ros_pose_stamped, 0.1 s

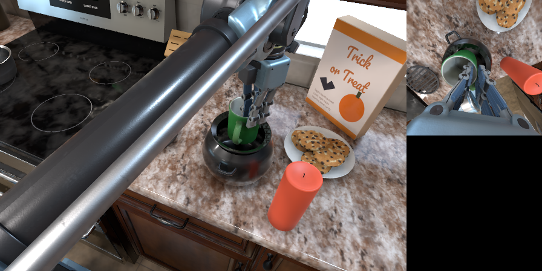R 384 586 201, 1 0 -100, 77 -64 1, 12. Camera 449 134 603, -26 63 -73, 92 40 1
pose: {position: {x: 0.3836, y: 0.5865, z: 0.2007}, orientation: {x: 0.905, y: 0.426, z: 0.004, w: 0.001}}
gripper: {position: 0.0125}

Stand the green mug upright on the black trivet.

pose: {position: {x: 0.3756, y: 0.5854, z: 0.2481}, orientation: {x: 0.905, y: 0.426, z: 0.003, w: 0.000}}
gripper: {position: 0.0005}
